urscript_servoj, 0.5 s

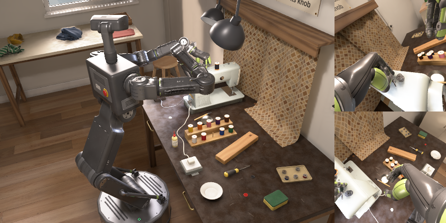R joints 89 40 -75 120 70 -115 173, 463 -166 326, 42 34 -84, 3 -93 -36, 29, tips 15 25 124, 24 69 125, 6 68 125, -10 40 66, -21 39 59. L joints 71 3 -47 56 80 -62 -36, 616 -103 302, 10 -32 -94, -30 89 -34, 0, tips 21 -44 81, 18 -46 124, 6 -43 74, -10 -40 66, -22 -38 60. Torso joints 456. Base. Camera -643 -1346 1214, 49 66 -57, 77 -63 -6
servoj([1.5516, 0.6967, -1.3030, 2.0977, 1.2304, -2.0139, 3.0173]) # right
rq_move(179) # right
set_thumb([0.015, 0.025, 0.124]) # right
set_index([0.024, 0.069, 0.125]) # right
set_middle([0.006, 0.068, 0.125]) # right
set_ring([-0.010, 0.040, 0.066]) # right
set_little([-0.021, 0.039, 0.059]) # right
servoj([1.2425, 0.0498, -0.8279, 0.9763, 1.4008, -1.0786, -0.6217]) # left
rq_move(255) # left
set_thumb([0.021, -0.044, 0.081]) # left
set_index([0.018, -0.046, 0.124]) # left
set_middle([0.006, -0.043, 0.074]) # left
set_ring([-0.010, -0.040, 0.066]) # left
set_little([-0.022, -0.038, 0.060]) # left
set_torso([0.456])
set_base([0.000, 0.000, 0.0000])

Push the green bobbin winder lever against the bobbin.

servoj([1.5517, 0.6938, -1.3042, 2.0934, 1.2292, -2.0133, 3.0158]) # right
servoj([1.2535, 0.0468, -0.8022, 0.8912, 1.4322, -1.0891, -0.7106]) # left
set_index([0.018, -0.047, 0.124]) # left
set_middle([0.006, -0.044, 0.074]) # left
set_base([0.000, 0.000, 0.0001])
